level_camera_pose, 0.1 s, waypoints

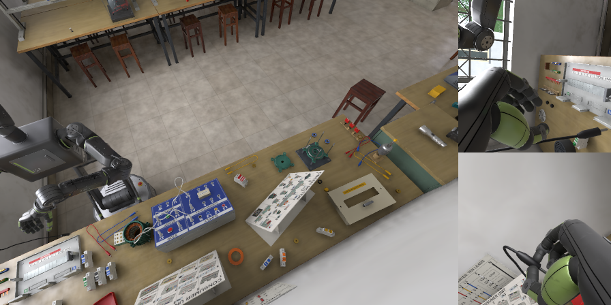R -866 614 89, 96 24 -15, -15 0 -99, 0, tips 19 36 106, 19 56 107, 6 45 63, -10 43 56, -22 42 51. L -809 871 172, -12 81 -58, 98 1 -18, 25, tips 15 -27 124, 21 -67 126, 4 -67 126, -13 -67 121, -27 -69 109. Base. Camera 2018, -4 86 51, 100 4 0
R283654272596524485485500401000t500500500i500500500m500500500r500500500l500500500 L298718293488581442598501482025t500500500i500500500m500500500r500500500l500500500 B500500500

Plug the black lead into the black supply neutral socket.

R284654272596524485485500401000t501510495i502490495l501500500 L298718293489581442598500482025i500499500 B500499500
